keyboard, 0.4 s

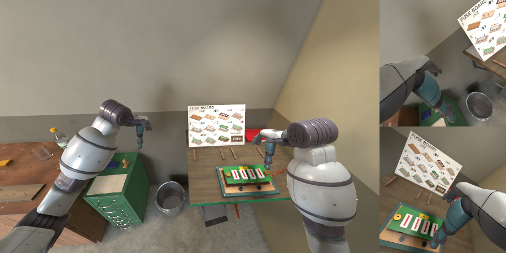R 338 460 399, 0 100 0, 8 0 100, 119, tips 21 -14 152, 34 129 154, 9 130 155. L -251 473 531, 0 100 0, -8 0 -100, 119, tips 21 13 152, 30 -130 154, 6 -130 154. Base. Camera 684, 0 61 80, 100 0 0

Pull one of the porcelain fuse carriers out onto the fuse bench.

R> d22 f20 s1 q4 x25 thumb 0 14 1 index 0 -14 0 middle 0 -14 0
